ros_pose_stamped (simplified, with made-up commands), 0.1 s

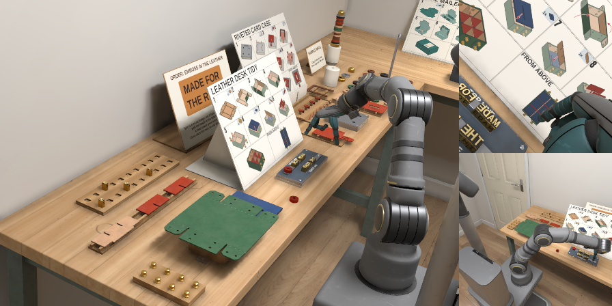R 392 -369 92, 0 0 -100, 100 -1 0, 60, tips 13 -10 103, 13 89 104, 5 36 66. Base. Camera -92 1316 887, 37 -81 -46, -87 -47 12
pose: {position: {x: 0.3921, y: -0.3691, z: 0.0921}, orientation: {x: -0.710, y: -0.704, z: -0.001, w: 0.001}}
gripper: {position: 0.0596}
thumb: {thumb_x: 0.0126, thumb_y: -0.0099, thumb_z: 0.1034}
index: {index_x: 0.0130, index_y: 0.0887, index_z: 0.1040}
middle: {middle_x: 0.0049, middle_y: 0.0359, middle_z: 0.0660}
base: {forward: 0.0000, left: 0.0000, turn_left: 0.000}

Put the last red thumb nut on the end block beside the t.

pose: {position: {x: 0.3922, y: -0.3671, z: 0.0925}, orientation: {x: -0.704, y: -0.710, z: -0.001, w: 0.001}}
gripper: {position: 0.0579}
thumb: {thumb_x: 0.0126, thumb_y: -0.0059, thumb_z: 0.1039}
index: {index_x: 0.0129, index_y: 0.0864, index_z: 0.1045}
middle: {middle_x: 0.0050, middle_y: 0.0358, middle_z: 0.0630}
